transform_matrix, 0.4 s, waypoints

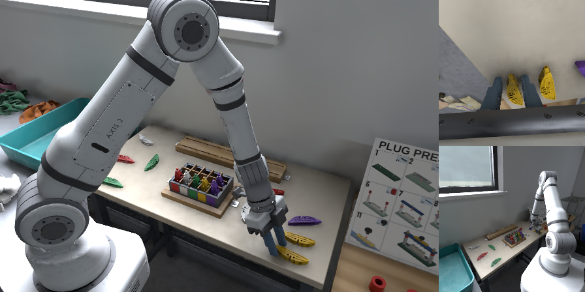R 300 -399 16, -17 -40 -90, 92 -40 1, 29. Base. Camera -243 -420 688, 78 25 -57, 31 -95 0
matrix: 0.362 0.917 -0.166 0.300 0.827 -0.398 -0.396 -0.399 -0.429 0.006 -0.903 0.016; gripper: 0.029
base: 0.000 0.000 0.000

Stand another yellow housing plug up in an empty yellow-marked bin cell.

gripper: 0.014
